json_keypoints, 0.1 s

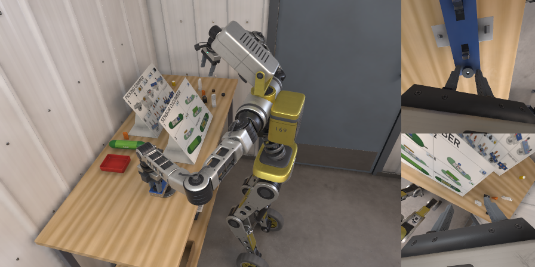R 405 -220 1183, 31 1 -95, 80 -54 26, 70. L 367 420 949, 0 0 -100, -99 17 0, 35. Base. Camera -213 1019 1883, 38 -67 -63, -90 -43 -7
{"right": {"points": [368.1, -220.5, 1297.3, 369.3, -195.3, 1171.6, 441.6, -244.4, 1194.9]}, "left": {"points": [367.3, 419.8, 1068.9, 340.6, 424.2, 948.8, 394.3, 415.0, 948.9]}, "base": [0.0, 0.0, 0.000]}

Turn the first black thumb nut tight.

{"right": {"points": [368.1, -220.4, 1297.4, 369.3, -195.2, 1171.6, 441.6, -244.3, 1195.0]}, "left": {"points": [367.2, 419.8, 1068.8, 357.5, 421.2, 948.8, 377.2, 417.8, 948.8]}}
